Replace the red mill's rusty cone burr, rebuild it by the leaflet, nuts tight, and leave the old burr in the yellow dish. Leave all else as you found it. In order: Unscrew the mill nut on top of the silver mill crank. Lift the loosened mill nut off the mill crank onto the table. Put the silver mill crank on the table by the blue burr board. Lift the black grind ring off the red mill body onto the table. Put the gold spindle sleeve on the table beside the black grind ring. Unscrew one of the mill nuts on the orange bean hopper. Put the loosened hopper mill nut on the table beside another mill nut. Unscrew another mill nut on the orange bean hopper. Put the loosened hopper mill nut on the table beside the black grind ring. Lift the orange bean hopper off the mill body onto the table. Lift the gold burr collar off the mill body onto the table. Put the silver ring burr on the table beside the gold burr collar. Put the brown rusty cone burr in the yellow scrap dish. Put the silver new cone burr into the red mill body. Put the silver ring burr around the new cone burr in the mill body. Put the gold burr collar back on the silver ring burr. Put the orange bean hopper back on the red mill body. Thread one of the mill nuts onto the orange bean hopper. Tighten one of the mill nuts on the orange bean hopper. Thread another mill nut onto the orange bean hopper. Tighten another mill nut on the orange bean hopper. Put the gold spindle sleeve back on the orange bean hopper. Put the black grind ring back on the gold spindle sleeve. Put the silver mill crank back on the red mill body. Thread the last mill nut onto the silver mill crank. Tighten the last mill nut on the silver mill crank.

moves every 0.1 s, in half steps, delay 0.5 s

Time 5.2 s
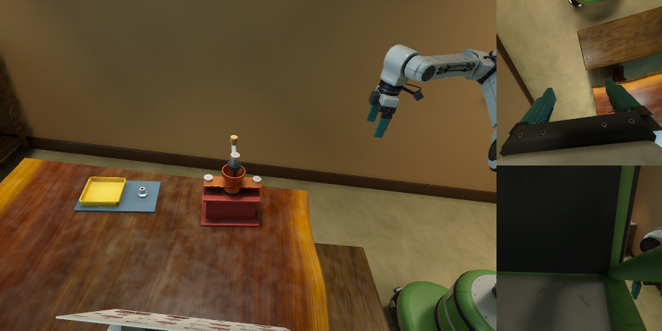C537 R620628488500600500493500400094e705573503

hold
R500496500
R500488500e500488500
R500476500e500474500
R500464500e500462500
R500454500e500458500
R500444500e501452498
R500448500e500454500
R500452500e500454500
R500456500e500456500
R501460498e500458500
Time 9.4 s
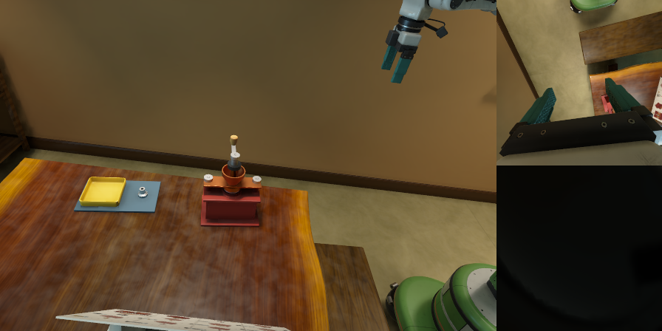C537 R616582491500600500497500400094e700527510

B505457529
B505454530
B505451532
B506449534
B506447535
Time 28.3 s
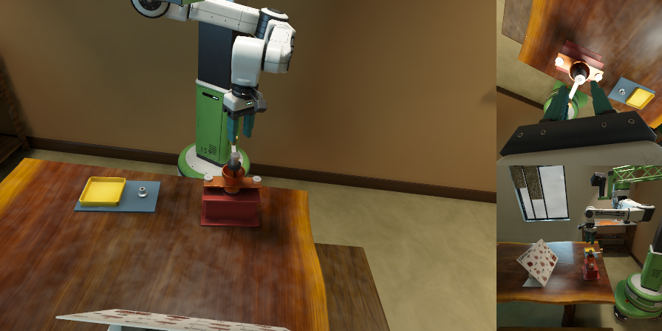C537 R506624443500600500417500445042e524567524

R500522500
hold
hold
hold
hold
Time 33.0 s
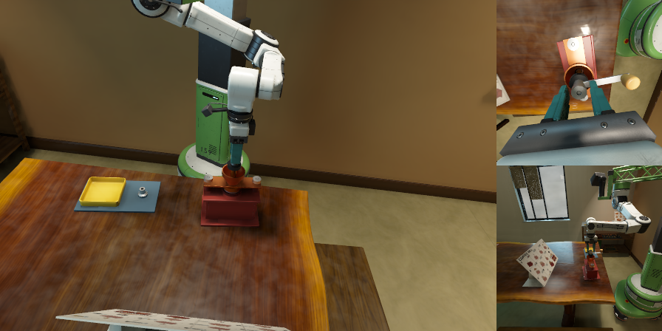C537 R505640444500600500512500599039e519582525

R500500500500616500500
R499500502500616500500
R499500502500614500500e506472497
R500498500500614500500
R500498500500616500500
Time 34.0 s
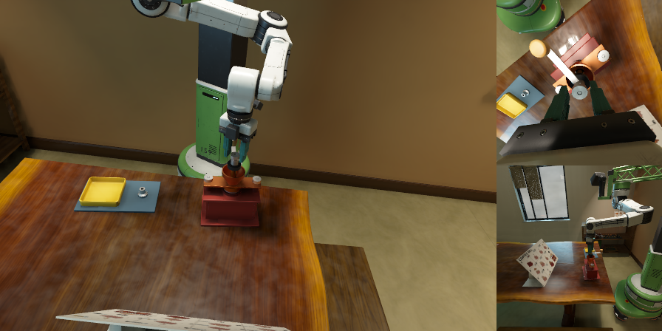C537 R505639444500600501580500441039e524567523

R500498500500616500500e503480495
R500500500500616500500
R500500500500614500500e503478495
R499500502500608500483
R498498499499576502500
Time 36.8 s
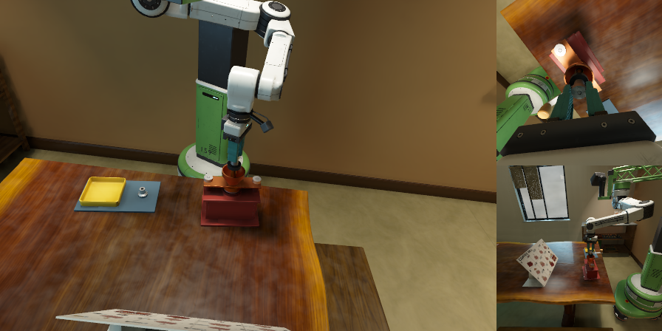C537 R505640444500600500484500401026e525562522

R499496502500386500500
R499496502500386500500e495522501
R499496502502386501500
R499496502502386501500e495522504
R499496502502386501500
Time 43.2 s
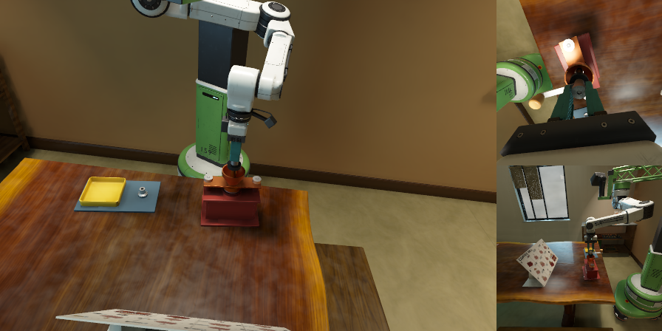C537 R505639444500600500514500401025e524563522

R497500501499384502500e495522509
R497500501499386502500
R497500501500386500500
R497500501500384500500
R497498501500384500500e493528505
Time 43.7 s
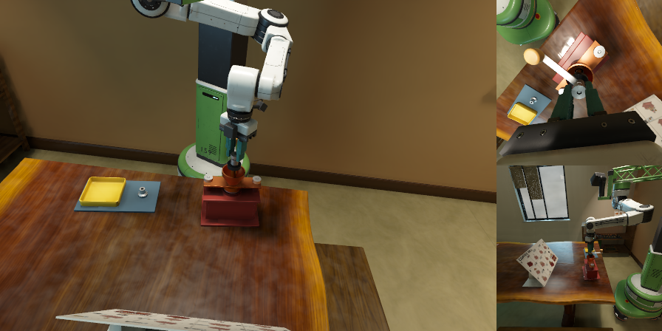C537 R505639444500600500592500462025e524568523

R497498501499384502500
R497498501499384502500e491528504
R497498501499384502500
R497500501499384502500
R497500501501384503500e488534500
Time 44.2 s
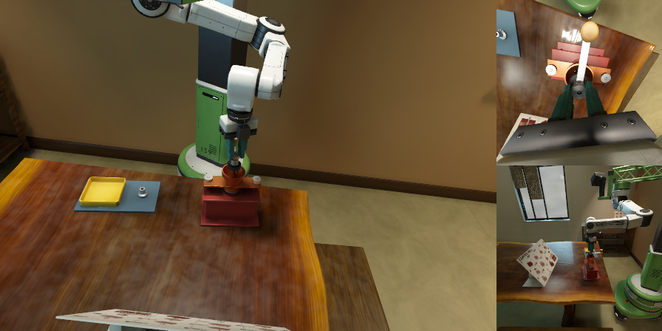C537 R505639444500600500580500559025e522575525

R497500501501384503500
R497500501500392500515
R497500501500422500500e489524499
R498500499499456502500
R498500499499478502500
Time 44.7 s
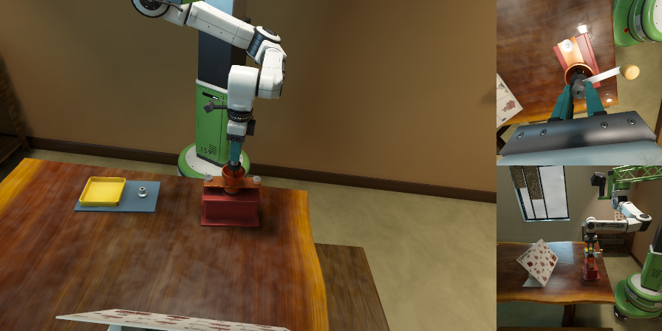C537 R505639444500600500490500600025e519583526

R498500499500496500500
R500498500500542500500
R501498503500588500500e512470502
R501500503500610500500
R500500500500614500500e514462499
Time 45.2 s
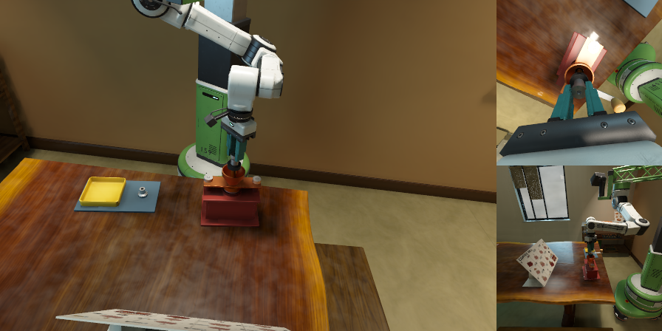C537 R505639444500600500429500571031e517589525

R498500499500616500500
R500498500500616500500
R500498500500614500500e511466497
R500500500500614500500
R500500500500616500500
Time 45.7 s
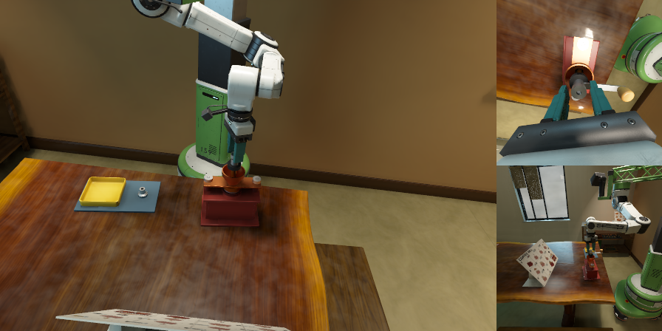C537 R505639444500600500481500598040e520582525

R500500500500616500500e508472498
R500498500500616500500
R500498500500614500500e507470495
R500498500500614500500
R500500500500616500500
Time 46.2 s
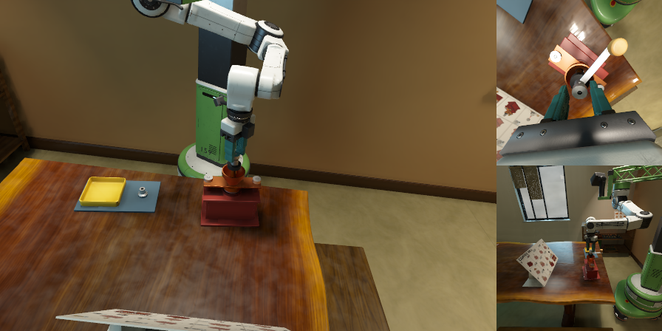C537 R505639444500600500575500566040e522574525

R500500500500616500500e505476496
R500500500500616500500
R499498502500616500500
R500498500500614500500e503480495
R500500500500614500500
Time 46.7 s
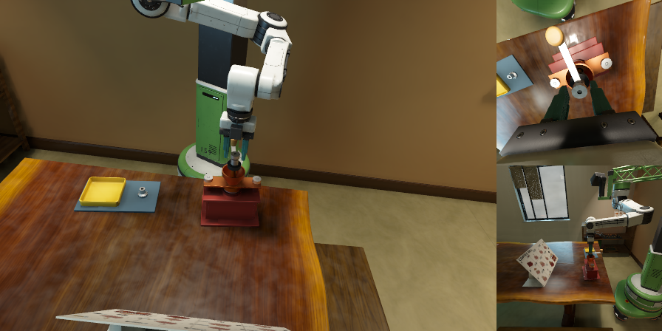C537 R505639444500600500595500469040e524567523

R500500500500616500500
R499500502500616500500e502482497
R500498500500616500500
R500498500500616500500
R500500500499608502480e502482497
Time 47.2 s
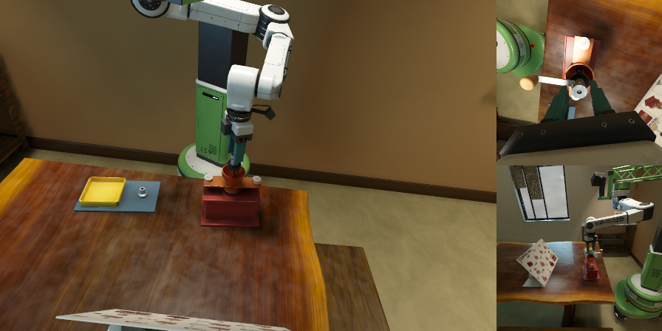C537 R505639444500600500521500402040e525562522

R500500500499574502500
R500500500500536500500
R500500500500512500500
R500500500500504500500
hold
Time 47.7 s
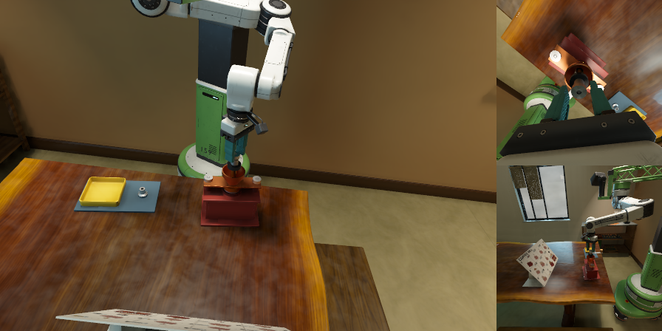C537 R505639444500600500426500433040e525557521

hold
R498498499500500500493
R498498499500500500504
hold
hold
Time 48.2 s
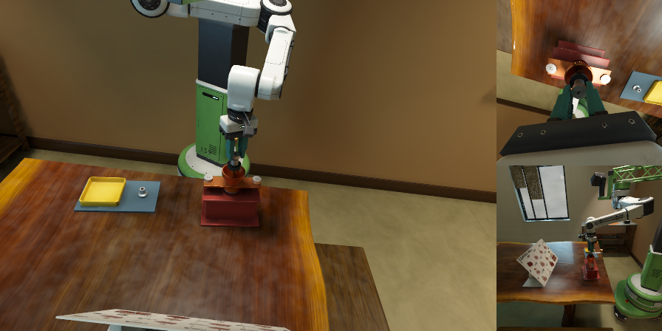C537 R505639444500600500411500454026e525556520

R498498499500454500500
R498498499500408500500
R498498499500388500500
R498498499500386500500e499514506
R498498499500386500500
R498498499500386500500
R498498499500384500500e499514506
R498498499500384500500
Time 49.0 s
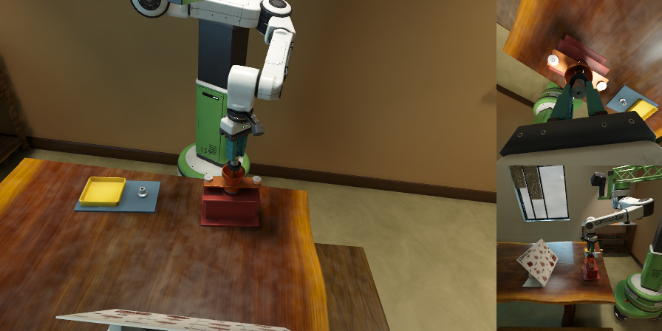C537 R505639444500600500445500417026e525559521

R498498499500386500500
R498498499500386500500e497520505
R498498499500384500500
R498498499500384500500e497520505
R498498499499386502500
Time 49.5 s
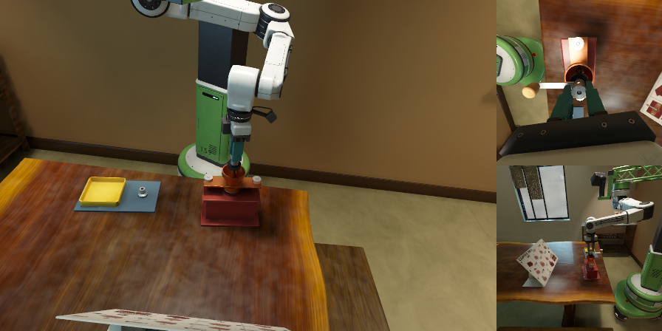C537 R505639444500600500543500410026e524563522

R498498499499386502500
R498498499500386500500e495522504
R498498499500384500500
R498498499500384500500
R498498499500386500500e493526505
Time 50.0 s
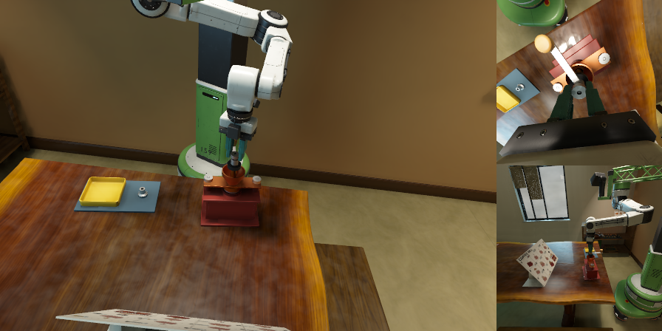C537 R505639444500600500599500489026e523569524

R498498499500386500500
R498498499500384500500
R498496499500384500500e491530504
R499496502500386500500
R499498502499386502500
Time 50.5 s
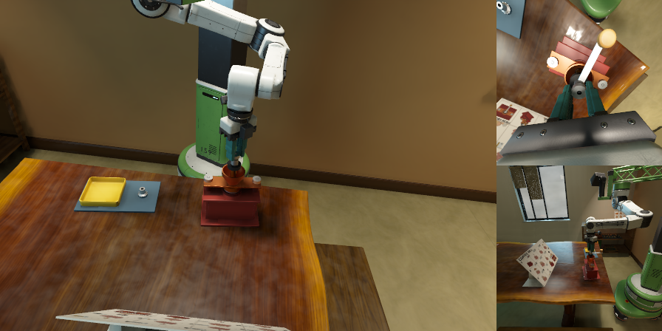C537 R505639444500600500561500579026e522575525

R500498500500386500500e487534502
R500498500500386500500
R500498500500394500500e487532499
R499500502500426500500
R500498500500464500500
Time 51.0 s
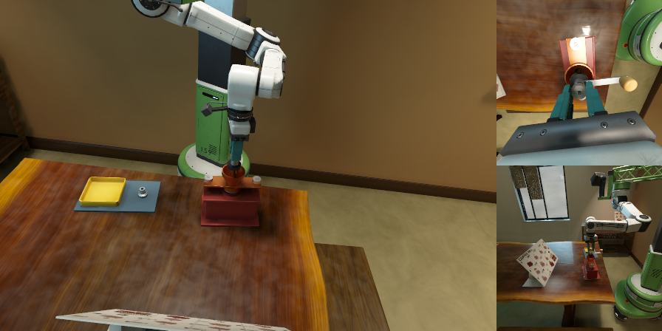C537 R505638444500600500464500593026e519584526

R500498500500488500500
hold
hold
R498480499
R498464496
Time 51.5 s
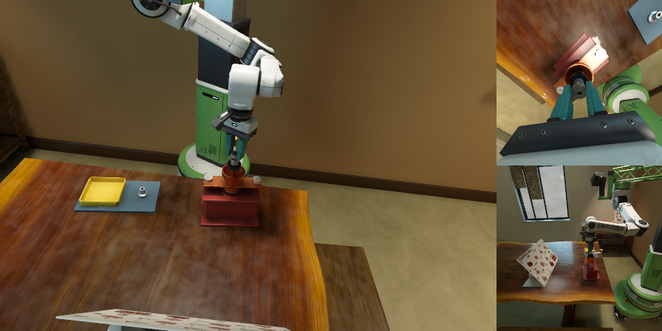C537 R505638444500600500410500543026e516591525

R492472486500508500500
R484496472500518500500
R475526456500546500500e505492455
R468550443500574500500e503494442
R464562434500594500500e499498433
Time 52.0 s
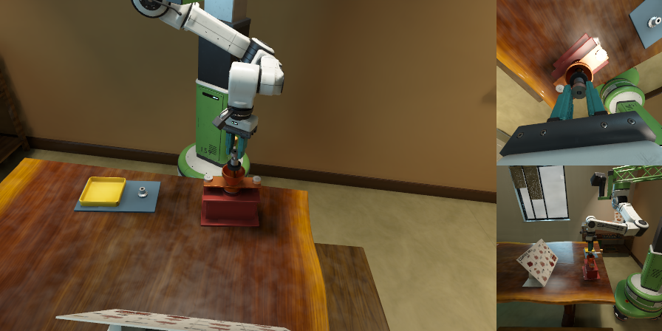C537 R505634444500600500409500542026e517589525

R462566430498602499500e495502428
R462566430498606499500e492500424
R462568430497606501500e487502421
R462568430499606502500e481504420
R462568430499606502500e475506419
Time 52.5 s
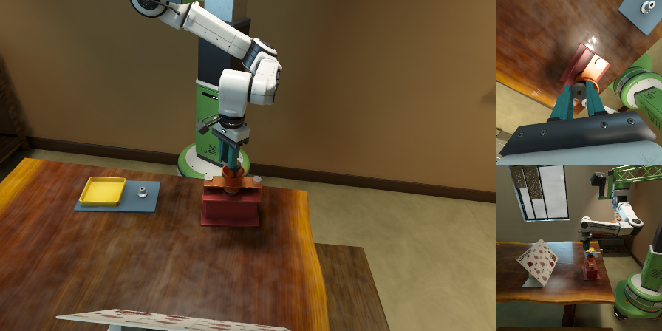C537 R498642432500600501440499580026e517588512

R461570432498606499500e470506419
R463574435498606499500e466510423
R468580443497606501500e461516432
R474588453499602502500e458524441
R483592470498588499500e459530456
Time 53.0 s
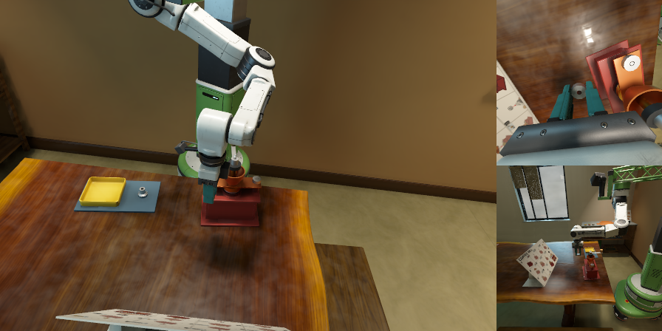C537 R488660413499600501531499595026e513589491

R489592482498568499500e460536470
R495574493498538499500e469530482
R498556499
R500534500
R500520500499500502515
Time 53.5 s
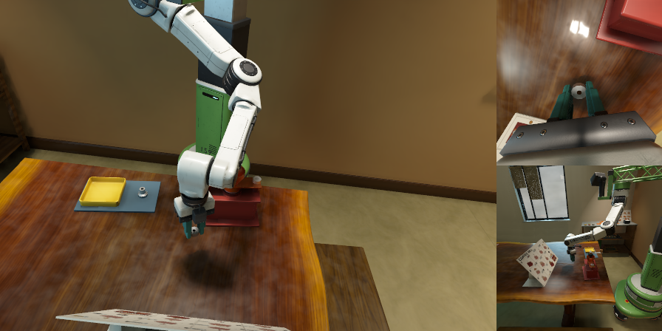C537 R480682400500600501594500534026e502593473

R500508500
R501504503500500500500
R500500500
hold
hold
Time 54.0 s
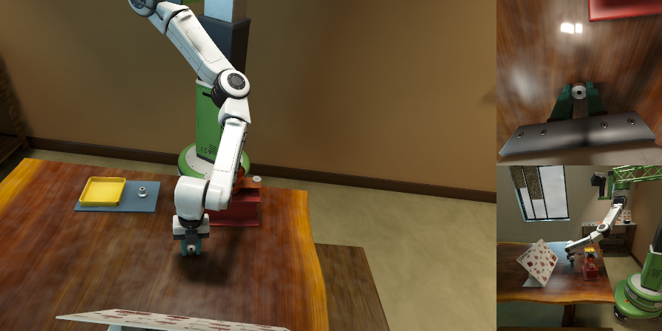C537 R479695399500600500599500517026e496599471

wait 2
R499474502
R501448503
R504420505
R507404511e543448518
R513396521500502500500
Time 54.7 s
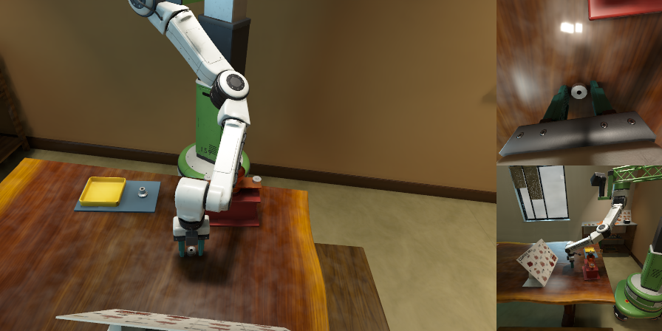C537 R479696399500600500599500517041e496600471

R518398533500504500497
R524402543
R529408554502502501500e545448554
R535418564502502501500
R538424570502504501500
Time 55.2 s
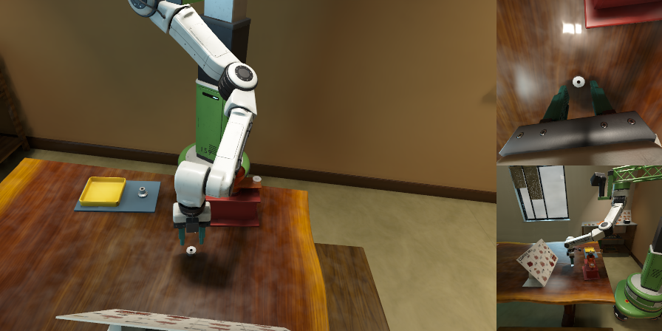C537 R480678401500600500599500517041e506589475

R541430574
R541432574e531454580
R541432577500502500500
R541432577500504500500
R541434574
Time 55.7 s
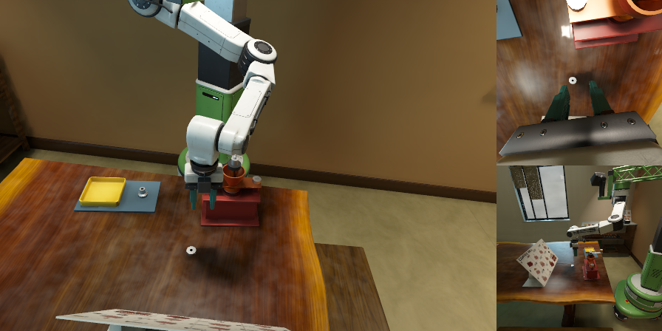C537 R488654414500600500599500514038e518577491

R538440567502502501500
R530460556
R521486540e501480542
R513510521e500494521
R506522510e498510508
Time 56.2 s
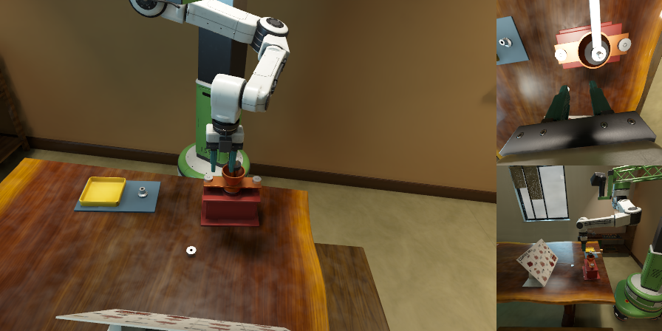C537 R498636433500600499599500512038e524566514

R501518503
R500508500501502498500
hold
R500500500500500500500
hold
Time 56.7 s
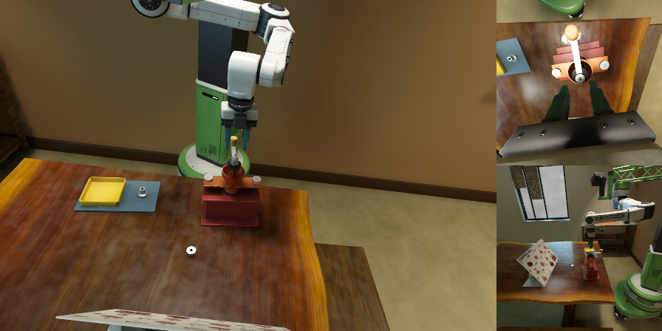C537 R505631444500600500599500511038e524563524

hold
hold
R499518502
R499536502
R500546500500502500500
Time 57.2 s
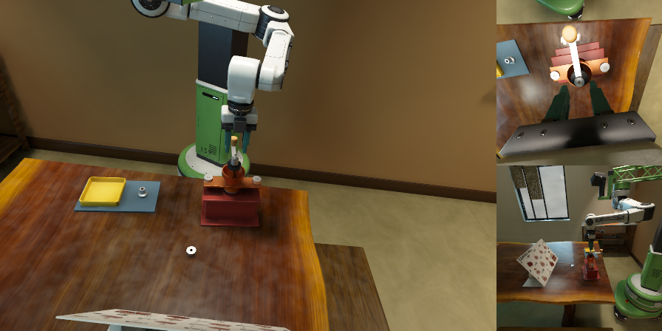C537 R505633444500600500599500511038e524564524

R501544498500502500477
R500532500
R500518500
hold
hold
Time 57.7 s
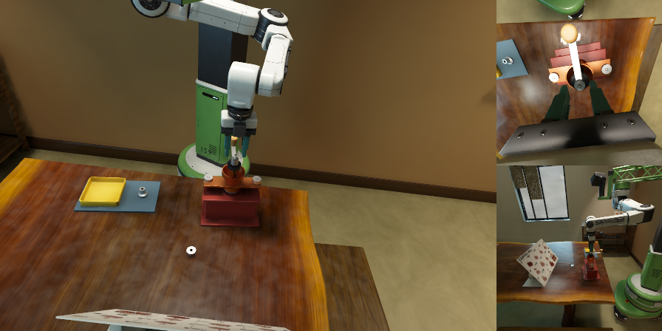C537 R505639444500600500599500510038e524567524

hold
hold
R500498500500500500494
hold
hold
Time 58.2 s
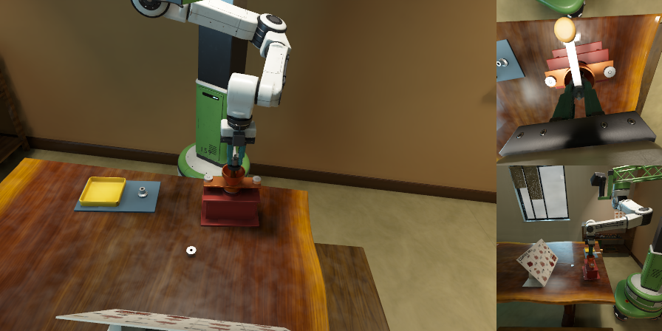C537 R505644444500600500600500510021e523570523

R499474502
R497450501
R494440499e507462499
R487446495500496500500
R464474486500490500500
R446510478500480500500
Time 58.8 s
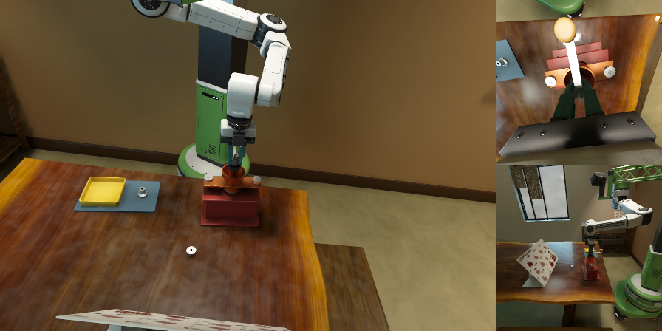C537 R505642444500600500600500510021e523569523

R425538471500464500500
R413548467500450500500
R407554465500444500500e485554429
R408554464500444500500e478556425
R408554464500444500500e472562429
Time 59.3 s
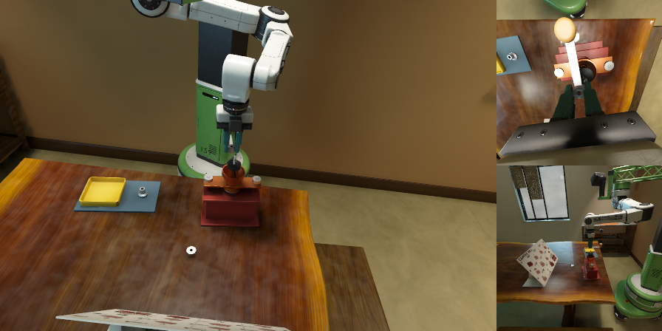C537 R498634442500600500598500517021e524565519

R408554464500442500500e464566429
R407556465500442500500e458568432
R410556465499442502500e451570437
R413564467499444502500e446572446
R423574470500444500500e442572456
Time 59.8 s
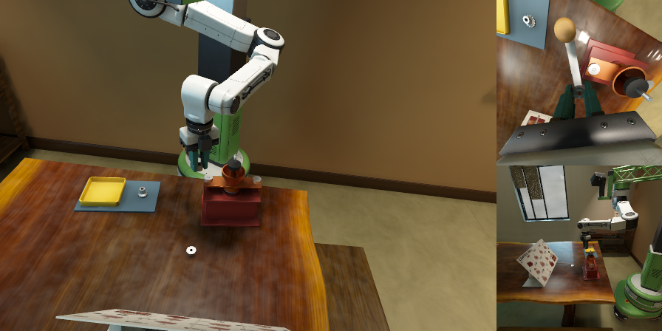C537 R475647433500600500579500561021e519580501

R433584476500444500500e441572471
R447594479498444499500e441572487
R462602485497450501500e444566501
R477602492499460502500
R490584497499476502500
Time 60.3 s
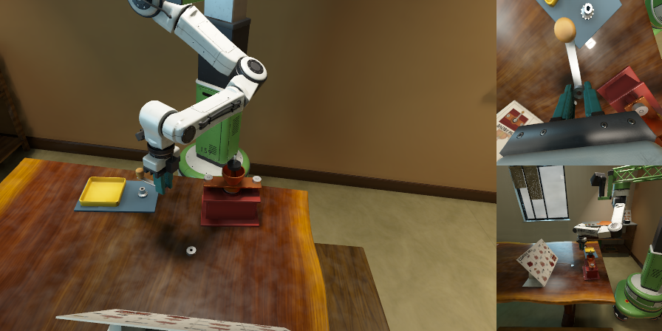C537 R452664424500600501538499592021e506598486

R498564499
R503540499
R502524501500500500517
R500510500
hold
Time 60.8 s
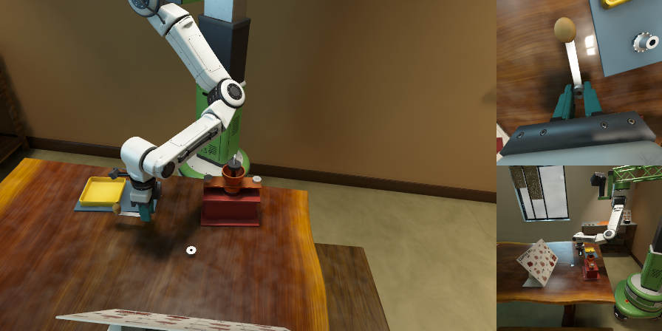C537 R442689421500600501500499600021e492614485

hold
hold
hold
hold
hold
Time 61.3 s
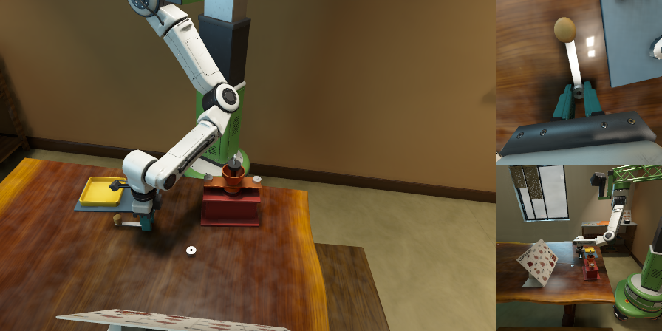C537 R443696421500600500500500600021e490617486

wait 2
R500474500
R502446501500502500503e521478496
R513420505498510499500e538464498
R528410511500522500507e548452504
R549410519500536500500e558442515
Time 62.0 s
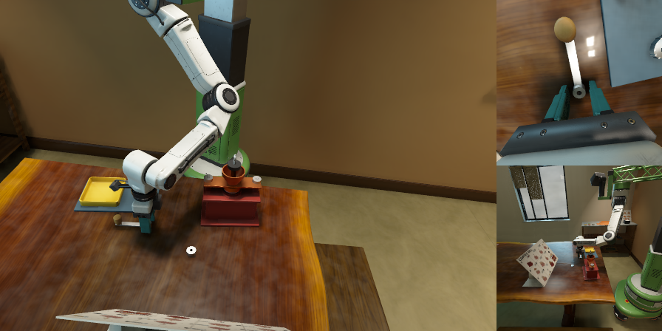C537 R443696421500600500500500600038e490617486

R564416525500546500511
R573424530502550501500
R576426532502552501503
R577426530501552498500
R577426530501552498504
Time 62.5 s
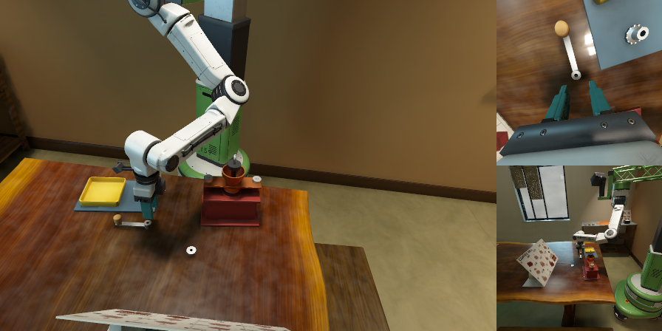C537 R448676423500600499515501599045e500607487

R577428530502550501500
R577428530502550501500e539424552
R577426530500550500500e534422554
R577426530500552500500
R577426530500552500500
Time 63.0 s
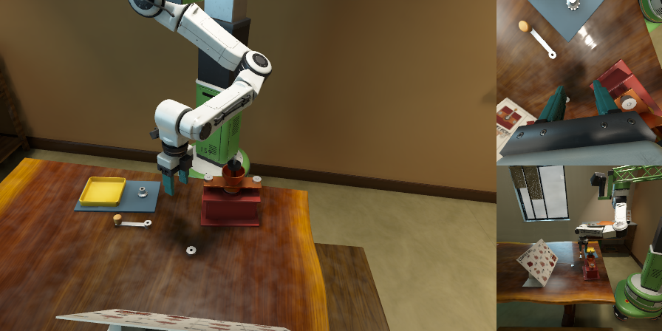C537 R468656430500600500558500582056e515589498

R577428530501550498500
R573436530501546498500
R566448526502540501500
R551480520502528501500
R536512514500516500500
